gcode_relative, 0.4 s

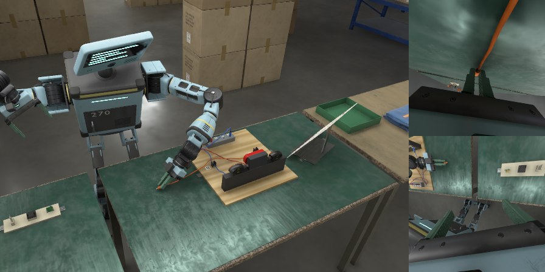R 418 -306 1165, 4 41 -91, 35 -86 -37, 110. L 546 150 821, 15 -69 -71, 97 22 -1, 10. Base. Camera 1623 -102 1897, -75 31 -58, 36 93 4

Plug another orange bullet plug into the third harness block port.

T2 G91 G1 X-3.0 Y4.8 Z83.1 A9.6 B-8.8 C-12.2 S0.4
